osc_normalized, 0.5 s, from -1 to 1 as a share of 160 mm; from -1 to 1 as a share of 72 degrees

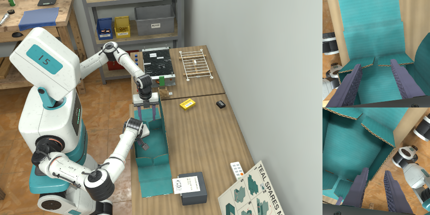R 387 -66 112, -8 39 -92, -94 -34 -6, 34. L 463 121 90, -3 -1 -100, 100 0 -3, 61. Base. Camera 468 -977 1212, 5 72 -69, 99 -12 -5

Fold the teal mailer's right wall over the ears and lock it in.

[0.158, -0.710, 0.025, -0.152, -0.102, 0.478, 0.98, 0.000, 0.000, 0.000, 0.000, 0.000, 0.000, 0.04, 0.000, 0.000, 0.000]
